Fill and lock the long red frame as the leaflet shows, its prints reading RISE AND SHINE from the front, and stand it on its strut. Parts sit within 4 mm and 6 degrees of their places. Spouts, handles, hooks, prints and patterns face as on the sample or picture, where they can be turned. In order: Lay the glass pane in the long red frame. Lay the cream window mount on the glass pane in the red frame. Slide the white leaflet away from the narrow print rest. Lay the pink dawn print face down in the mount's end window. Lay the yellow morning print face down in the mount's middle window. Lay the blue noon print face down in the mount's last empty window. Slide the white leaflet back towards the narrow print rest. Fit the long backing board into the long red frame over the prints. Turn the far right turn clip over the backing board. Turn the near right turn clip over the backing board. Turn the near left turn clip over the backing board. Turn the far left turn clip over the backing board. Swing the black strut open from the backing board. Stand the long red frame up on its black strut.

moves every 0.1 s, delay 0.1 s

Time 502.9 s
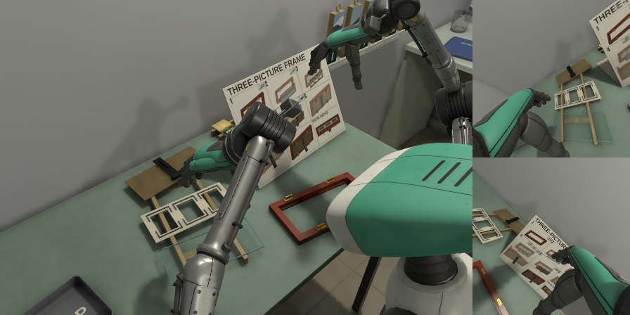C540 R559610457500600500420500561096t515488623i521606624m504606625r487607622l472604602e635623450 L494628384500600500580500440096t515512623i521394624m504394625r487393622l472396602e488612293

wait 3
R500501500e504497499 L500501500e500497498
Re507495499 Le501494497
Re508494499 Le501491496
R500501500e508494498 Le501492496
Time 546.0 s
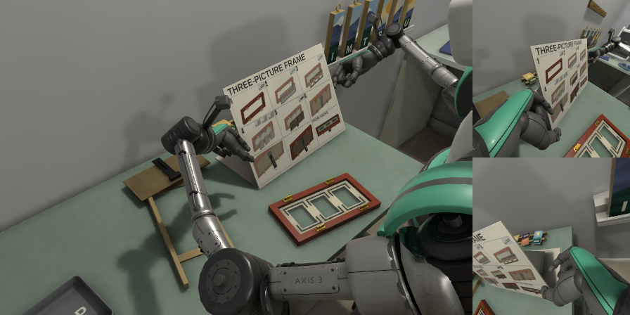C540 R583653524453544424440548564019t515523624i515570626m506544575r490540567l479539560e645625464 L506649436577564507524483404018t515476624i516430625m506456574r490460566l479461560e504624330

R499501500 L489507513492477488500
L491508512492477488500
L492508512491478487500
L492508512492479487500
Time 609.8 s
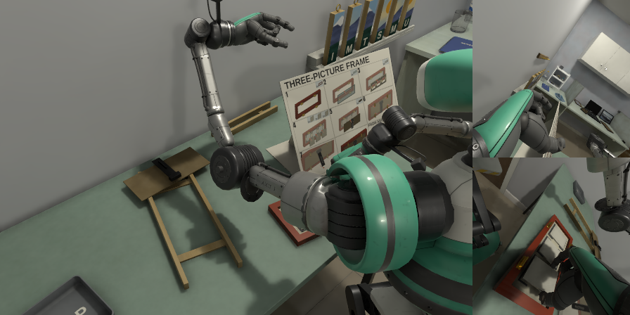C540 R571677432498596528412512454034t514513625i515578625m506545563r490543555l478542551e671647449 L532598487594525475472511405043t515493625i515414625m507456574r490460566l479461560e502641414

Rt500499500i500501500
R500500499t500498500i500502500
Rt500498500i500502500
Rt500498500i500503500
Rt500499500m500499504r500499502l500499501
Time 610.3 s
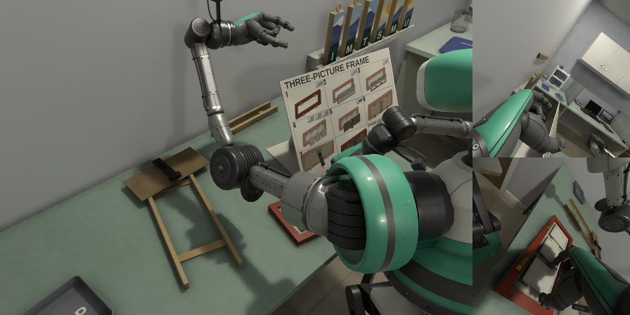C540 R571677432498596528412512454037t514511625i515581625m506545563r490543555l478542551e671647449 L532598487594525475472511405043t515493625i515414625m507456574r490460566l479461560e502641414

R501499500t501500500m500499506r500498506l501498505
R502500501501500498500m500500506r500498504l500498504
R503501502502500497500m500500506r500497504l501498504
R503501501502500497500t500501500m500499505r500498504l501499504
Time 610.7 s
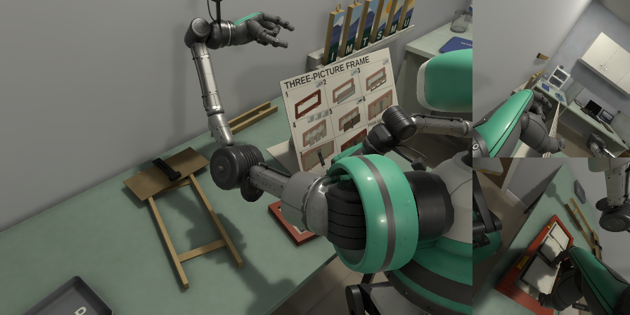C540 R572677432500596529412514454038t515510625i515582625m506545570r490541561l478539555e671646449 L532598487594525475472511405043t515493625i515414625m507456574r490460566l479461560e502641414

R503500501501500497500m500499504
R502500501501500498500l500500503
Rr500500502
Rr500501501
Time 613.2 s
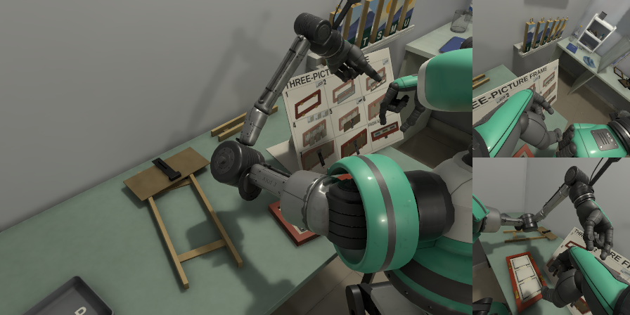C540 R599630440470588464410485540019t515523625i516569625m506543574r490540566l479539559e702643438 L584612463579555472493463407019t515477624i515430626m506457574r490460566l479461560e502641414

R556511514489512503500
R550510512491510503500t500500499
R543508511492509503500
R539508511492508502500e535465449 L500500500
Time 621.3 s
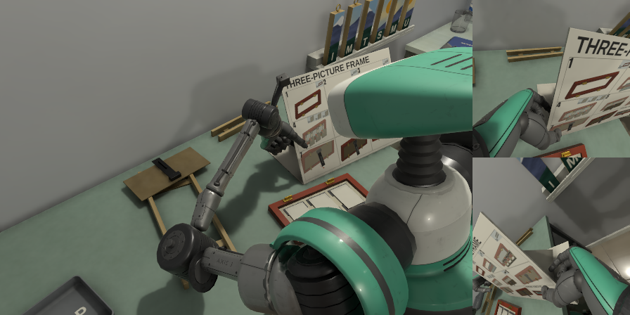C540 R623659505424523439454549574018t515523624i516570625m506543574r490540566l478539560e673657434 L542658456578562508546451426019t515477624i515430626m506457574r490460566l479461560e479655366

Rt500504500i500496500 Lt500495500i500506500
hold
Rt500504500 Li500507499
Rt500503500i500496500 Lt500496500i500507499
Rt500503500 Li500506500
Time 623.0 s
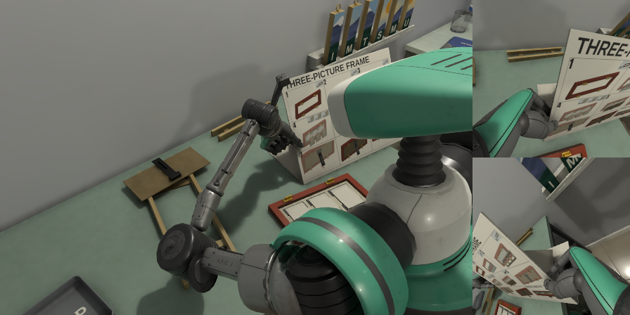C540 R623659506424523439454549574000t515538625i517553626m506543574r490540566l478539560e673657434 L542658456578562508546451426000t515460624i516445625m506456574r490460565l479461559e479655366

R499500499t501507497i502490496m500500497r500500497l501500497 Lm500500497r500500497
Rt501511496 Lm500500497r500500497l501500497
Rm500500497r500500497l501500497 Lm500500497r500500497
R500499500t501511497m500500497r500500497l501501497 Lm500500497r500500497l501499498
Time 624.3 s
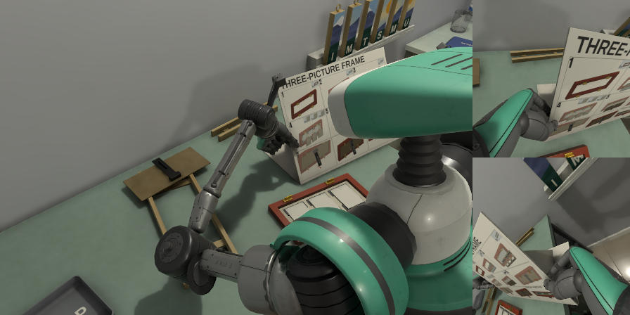C540 R617659507426523437452549573000t515537624i517550625m506544564r490541557l479541552e672655438 L537658455578562510548451427000t515459623i517446625m507456563r490459557l479459552e477655363

R466498507500496500500e495488516 L474498495500496500500r500498499l500499499e490497485
R466499507500496500500 L475499495500496500500e491496485
R466499507501496500500r500502499 L475499495500496500500
R465500507501497500500 L475500495500496500500
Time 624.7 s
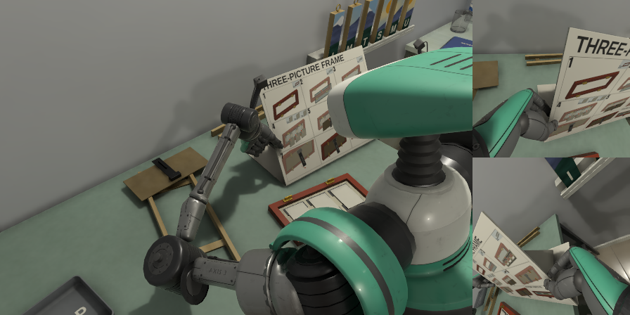C540 R602659510431523432447549570000t515537624i517550625m506545563r490542556l478541551e669650446 L526658453577562515553451431000t516459623i517446625m507455563r490457556l478458551e473654356

R465499507500497500500 L475500495500496500500
R465499507500496500500 L476499495500496500500
R465500507500496500500 L476500496500496500500
R468500506500497500500 L478500497500497500500
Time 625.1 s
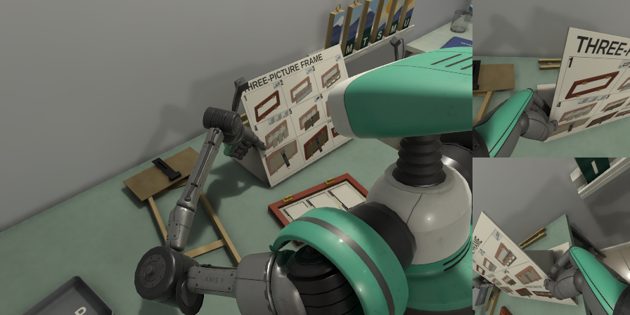C540 R587659513435523427443549566000t515537624i517550625m506545563r490543556l478541551e661648454 L515658452576562520557451434000t515459623i517446625m507455563r490457556l478458551e471654351

R475500504500498500500 L483500497500497500500
R485500502500498500500t501505499i501496499 L491500498t500496499i500504499
R493499500t500499500i500501500 L497500499t501500500i500500501
Lt500501500i500499500
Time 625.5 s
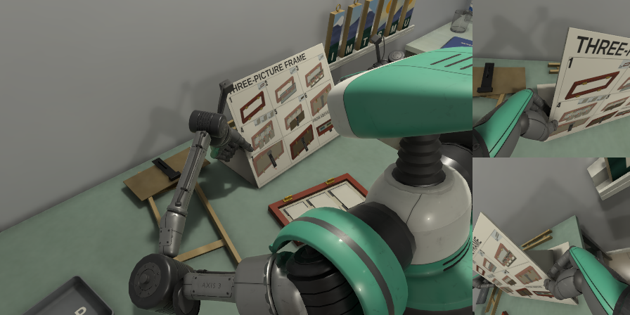C540 R578659515438523425441549564000t515537624i517551625m506545563r490543556l478541551e654650458 L508658451575562522559451436000t515460623i516446625m507455563r490457556l478458551e470654348

Rt500499500i499502501 Lt500502500i500499499
Rt500499500i499503501 Lt500502500i500498499
Rt500498500i499504501 Lt500503500i500497500
Rt501492500i499512500m500499504r500498504l500500502 Lt500509500i499491500m500501504r500502504l500501503
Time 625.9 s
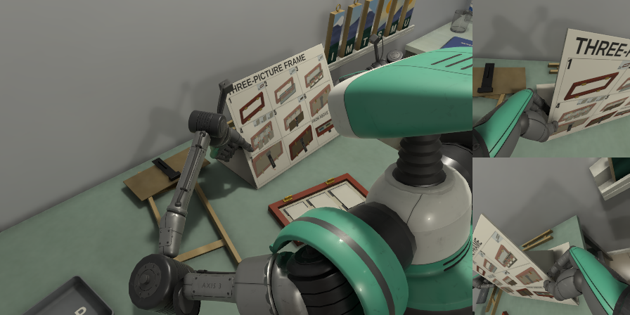C540 R578659515438523425441549564000t515535624i516553626m506545563r490543556l478541551e654650458 L509658451575562522559451436000t515462624i517444625m507455563r490457556l478458551e470654348

Rt501487500i499516499m500499507r500499503l500499503 Lt500512500i499488500
Rt500490500i499514499m500499508r500498507l501498506 Lm500501508r500502507l501502506
Rt500495500 Lt500506501l500501503
Rt500501500m500499503r500500504l500500503 Lt500503501m500500506
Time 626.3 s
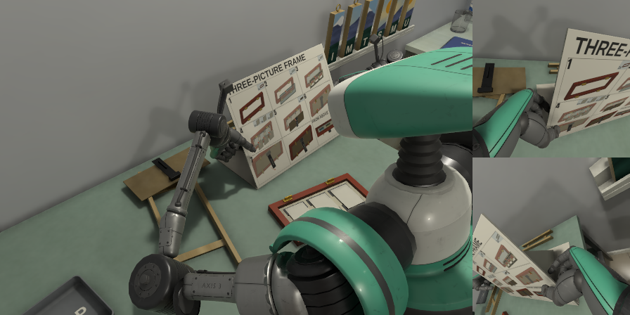C540 R578659515438523425441549564018t515523624i515568625m506543571r490541561l479540556e655650458 L509658451575562522559451436014t515473624i516432625m507457569r490459561l478460555e470654348

Rt500501500m500500502r500500502l500500502 Lm500500502r500500502l500500502
Rm500500502r500500502l500500502 Li499500500m500500502r500500502
Lm500500502r500500502
Rm500501501 Lr500500502l501500502
Rr500499501
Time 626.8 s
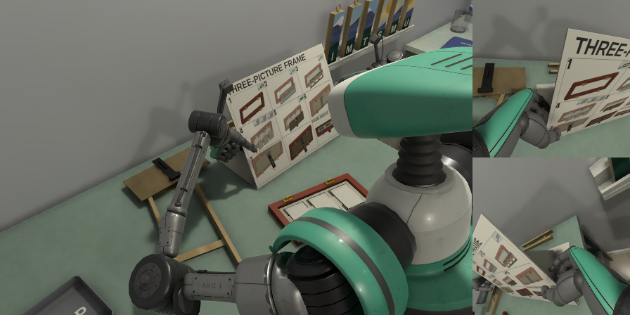C540 R578659515438523425441549564018t515524624i515570626m506543574r490541565l478540559e655650458 L509658451575562522559451436017t515476625i515431625m507457574r490460566l479461559e470654348

hold
R502499502 L498497499
R506498506 L494494498
R510497511 L488490496
R514495517 L483485494
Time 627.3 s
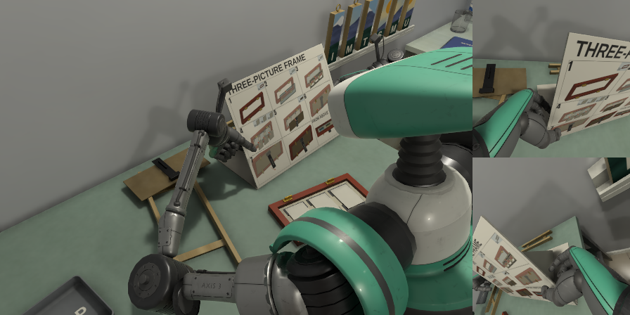C540 R580659517438522425441549564018t515524624i515570626m507544574r490540566l478540559e653649459 L507657450575562522559451436017t515476625i515431625m507457574r490460566l479461559e469653348

R514494518 L482485494
R511495513 L486488496
R507497507 L492493498
R503498503 L497496499
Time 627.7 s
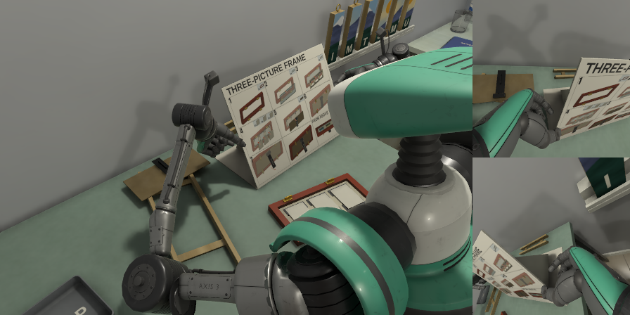C540 R585657523437522425441549564018t515524624i515570626m507544574r490540566l478540559e648647462 L500651448575562522559451436017t515476625i515431625m507457574r490460566l479461559e468650346

hold
hold
hold
Lt500501500i500498501
Lt500509501i500489502
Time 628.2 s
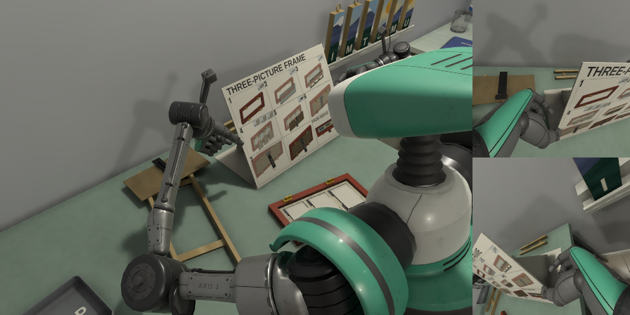C540 R586657524438522425441549564018t515524624i515570626m507544574r490540566l478540559e648647462 L500651448575562522559451436017t515476625i515430625m507457574r490460566l479461559e468650346

Lt500522502i500478502
Lt500528500i500470498
Lt501527497i501476496
hold
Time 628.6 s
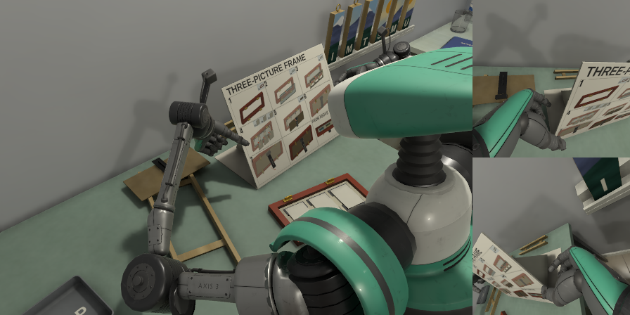C540 R586657524438522425441549564018t515524624i515570626m507544574r490540566l478540559e648647462 L500651448575562522559451436060t515504625i515400625m507457574r490460566l479461559e468650347

hold
Lt500503499i500498500
hold
hold
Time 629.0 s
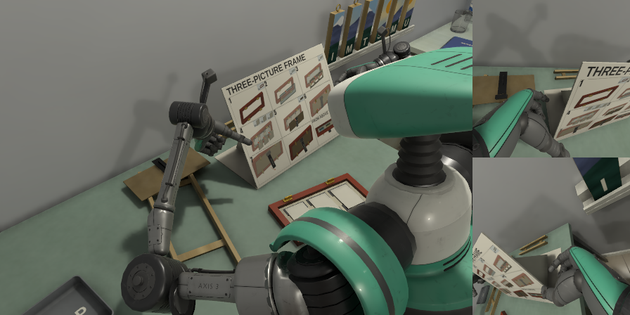C540 R586657524437522425441549564018t515524624i515570626m507544574r490540566l478540559e648647462 L500651448575562522559451436072t516512623i515394623m507457574r490460566l479461559e468650347

R503500497504498499500 L496501500501504503500t500495501i500502500
R506500493509495499500 L492503501503509506500t500489502i500506502
R510499488514491498500 L487504501505514511500t500485501i500511502
R513499485518488497500 L483506502507518515500t499487497i499515499
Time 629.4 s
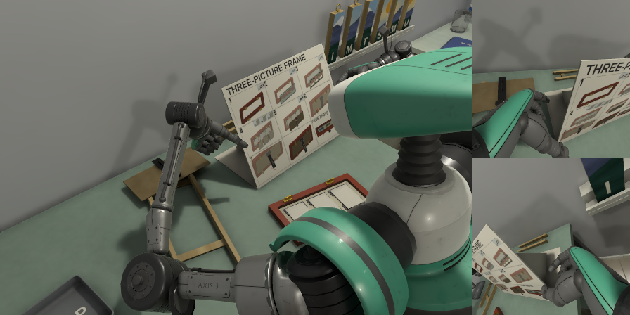C540 R588657521444533424437542565018t515524624i515570626m507544574r490540566l478540559e651646461 L496652448571568516555459427058t516502625i515400625m507457574r490460566l479461559e467650347

R515499482521487497500 L481506502508521517500t499490492i499512496
R516500481522486497500e525489488 L481506502508522517500t500490485i500509490
R517500481522486497500 L481505502507522518500t501491486i501510484
R517499480522485497500 L481504502507522518500t501489490i501511487
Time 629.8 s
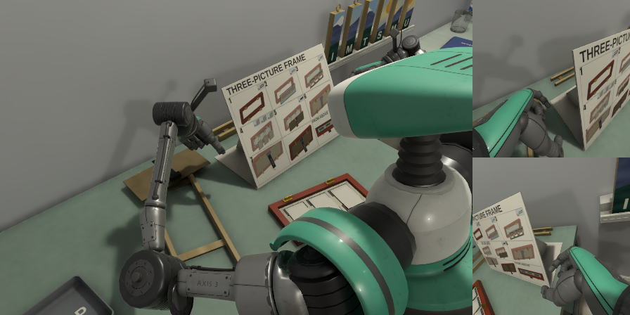C540 R596658513462560429425525561018t515524624i515570626m507544574r490540566l478540559e661641456 L487656449555584504535481408035t516487611i515418615m507457574r490460566l479461559e467648348

R517500479522485497500 L481503501508522518500t500495495i501510492
R516500479522485497500 L482502501508522517500t500495498i500503498
R516500479522486497500 L482502501508522517500t500499499
R517501479522486497500 L481503501508523518500t500498499i500502499m500500499r500500499e498494499
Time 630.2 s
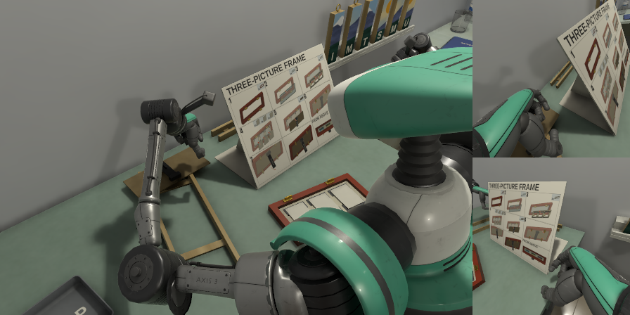C540 R603659505480582447413510548018t515524624i515570626m507544574r490540566l478540559e669643448 L478657449531595500505498400024t516480606i516426608m507457574r490460566l479461559e466646349

R518501479521486497500 L481504500508523518500t501500500i500502500m499500500r500501500
R517501479521486496500 L482503500508522518500
R517501479521486496500 L482505500508522518500t500497500i500503500m500500498r500500498l500500499
R515501480519487497500 L481507500508522518500t500501500i500501500m501500500r500499500l500501500
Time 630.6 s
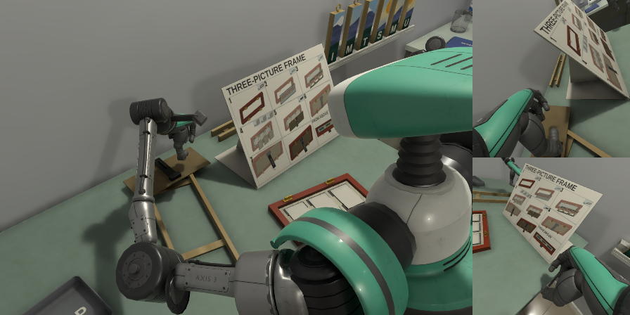C540 R611660497493596474405501530018t515524624i515570626m507544574r490540566l478540559e671654440 L469659450505600505471506405022t517479606i517428608m506457574r490460566l479461559e466644348

R512502485515490498500 L481512499508522517500t500497499i500503499m500500499r500499499
R508501490510493498500 L481516499507522517500t500501500i500499500m500500501r500500501l500500501
R504500495504496499500 L481518500507522517500
L482518500507521516500t500501501
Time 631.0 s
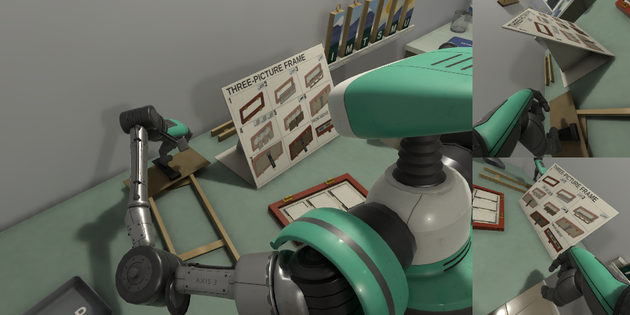C540 R615660493498599490402500520018t515524624i515570626m507544574r490540566l478540559e671660434 L460666450483597518440505420021t516479606i517429607m506457574r490460566l479461560e466646347

L486515499506516513500
L491509499504511509500i500499500
R500500499 L496505499502506505500
hold
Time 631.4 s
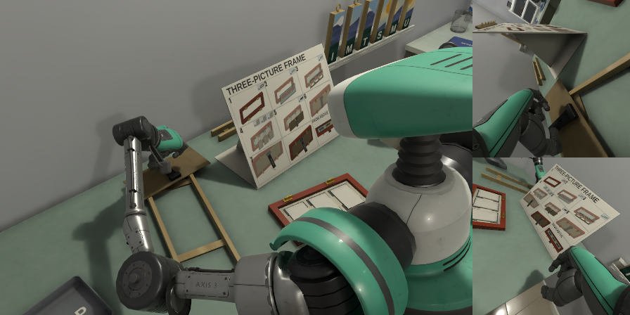C540 R615660492498599490402500519018t515524624i515570626m507544574r490540566l478540559e671660434 L455670451474592528426500433022t517479607i517428607m506457574r490460566l479461560e466648345

L500500500
hold
L500500500
L501505500
L501511500
L501514500
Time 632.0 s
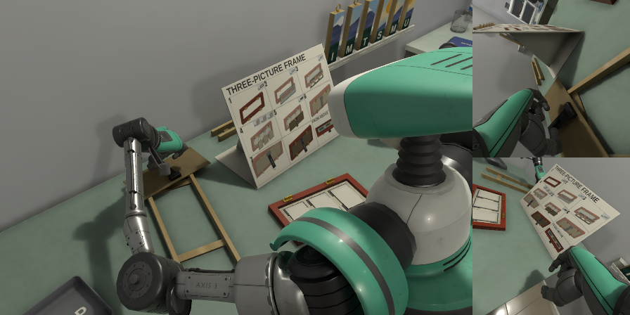C540 R615661492497599490402500519018t515524624i515570626m507544574r490540566l478540559e671660434 L455672451474592528426500433022t517479607i517427607m506457574r490460566l479461560e467649345

L501514500501500500500
L501511500
L500507500
hold
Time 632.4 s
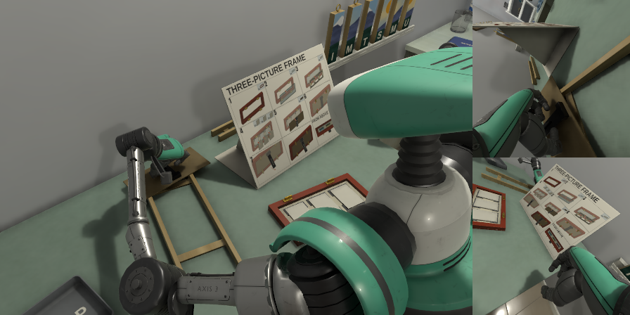C540 R615661492497599489402500519018t515524624i515570626m507544574r490540566l478540559e671660434 L455678451474592529426500433022t517479607i517427607m506457574r490460566l479461560e467651344

hold
Lt500497499i500503500
Lt501491499i501508500
Lt501489500i501509501
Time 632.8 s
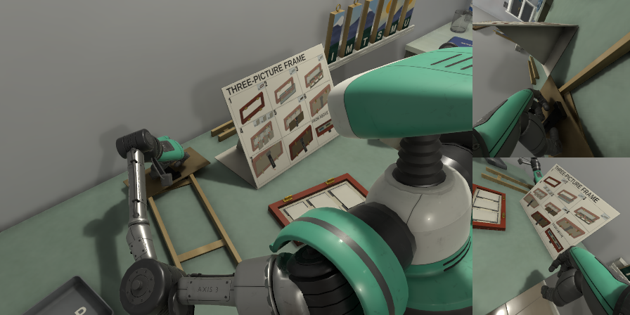C540 R615661492497599490402500519018t515524624i515570626m507544574r490540566l478540559e671660434 L455678451474592529426500433020t517477606i517429607m506457574r490460566l479461560e467651344

Lt500499500i500501500r500500499l500500499
Lt500498499i500502498m500500497r500500497l500500497
Lt500497498i500503497l501500497
Lt501495498i501505498m500500497r500500497
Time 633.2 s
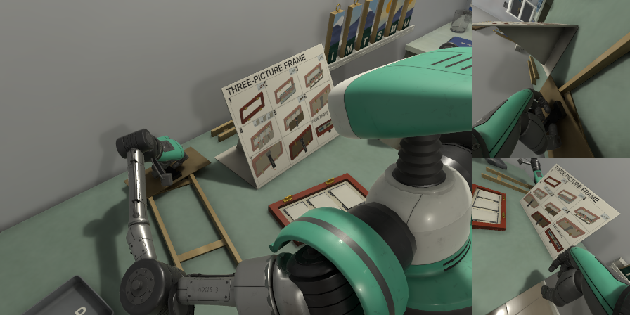C540 R615661492497599490402500519018t515524624i515570626m507544574r490540566l478540559e671660434 L455678451474592529426500433011t517471606i518434607m506457572r490460564l478461558e467651344

Lt501495498i501505499m500500497r500500497l501499498
L500500499m500500497l501500498
L501500496m500500497r500500497l500500498
L503501491500501500500t501494498i501506498m500500497r500500497l500500498
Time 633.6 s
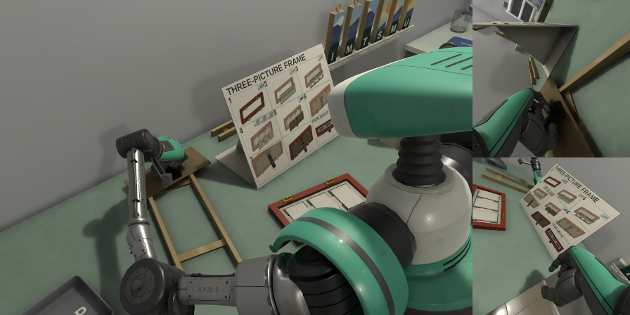C540 R615661492497599490402500519018t515524624i515570626m507544574r490540566l478540559e671660434 L455678451474592529426500433010t518471606i518435607m506457569r490460561l479460555e467651343

L506501486500503500500m500500497l500500498
L508501481499504500500t500494498m500500497r500499498l500499498e496499481
L508501478499503500500e496498478
L508501478500503500500m500499498r499499498l500499498
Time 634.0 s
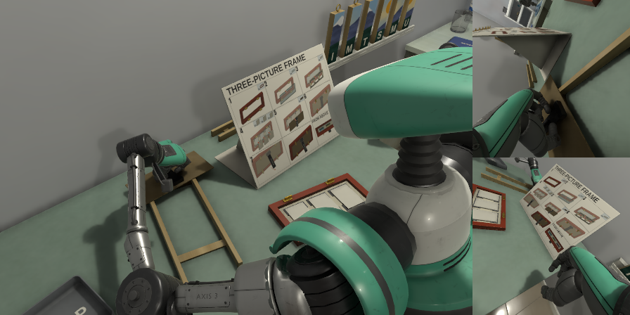C540 R615661492497599489402500519018t515524624i515570626m507544574r490540566l478540559e671660434 L458678444475592530423500436010t517471606i518435607m506456565r491459558l479460553e466651336

L508501478500504500500
L509501477499504499500
L509501477499504499500m500499499r500498499l500499499
L509501477500504500500
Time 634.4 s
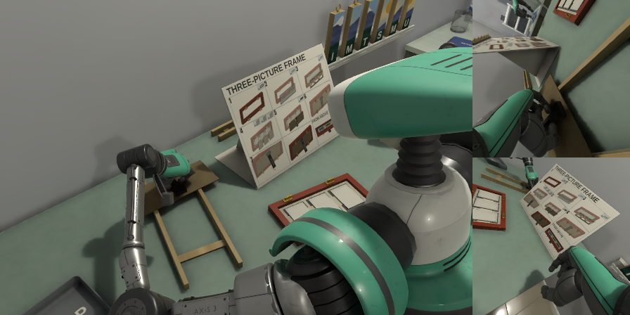C540 R615661492497599489402499519018t515524624i515570626m507544574r490540566l478540559e671660434 L462678434477592531420500440010t517471606i518435607m506455563r490459556l478459551e466651326

L509501478500504500500
L509501478499504500500
L508501478499504500500
L508501477500504500500
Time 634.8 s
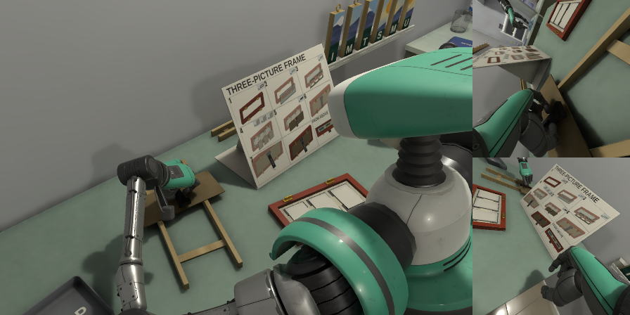C540 R615661492497599489402500519018t515524624i515570626m507544574r490540566l478540559e671660434 L465678425478592533417500444011t517471606i518435607m506455563r490457556l478458550e466649317

L509501477500504499500
L509500478499504499500
L509500478499504500500
L508501478500504500500
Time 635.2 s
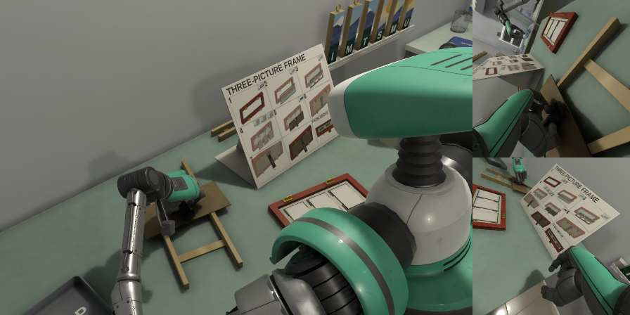C540 R615661492497599489402500519018t515524624i515570626m507544574r490540566l478540559e671660434 L469678415480592534414500449011t517471606i518435607m506455563r490457556l478458550e467645307

L509501478500504500500
L509500478500504500500
L508500478499504500500
L507501480499503499500
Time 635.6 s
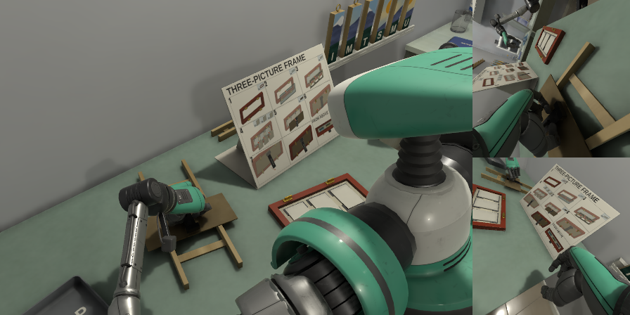C540 R615661492497599489402500519018t515524624i515570626m507544574r490540566l478540559e671660434 L473678406482592535411500454011t517471606i518435607m506455563r490457556l478458550e469638297

L506501484500503499500
L504501489t501495498i500504498
L502501495t500498500i500502500
Lt500501500i500499500
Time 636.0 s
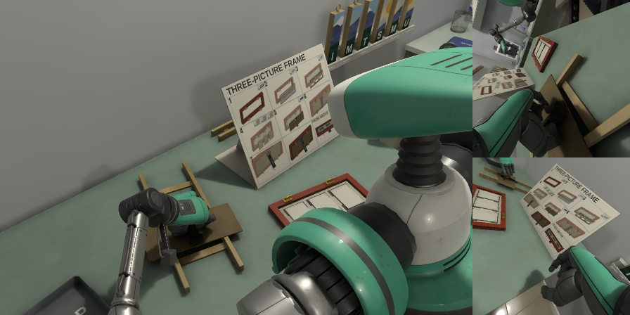C540 R615661492497599490402499519018t515524624i515570626m507544574r490540566l478540559e671660434 L475678399484592535410500457011t517471606i518435607m506455563r490457556l478458550e470632293

Lt500502500
Lt500503500i500497500
Lt500503500i500497500
L500499500t500506501i500494500m500501503r500501502l500501501
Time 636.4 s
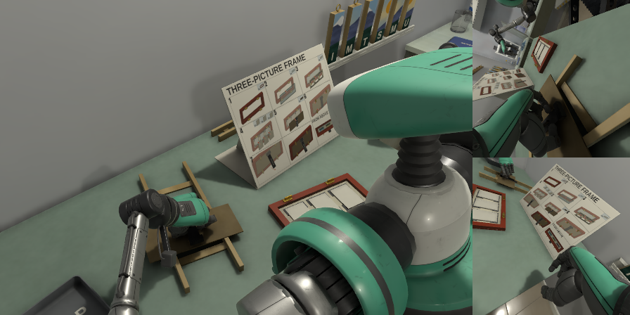C540 R615661492497599489402500519018t515524624i515570626m507544574r490540566l478540559e671660434 L475678399484592535410501457014t517473606i518433607m506455563r490457556l478458550e470632293

Lt500505500i499495500m500501506r500503503l501502505
Lr500502506l500501504
Lm500500506r500501504l501502504
Lm500500505l500501504
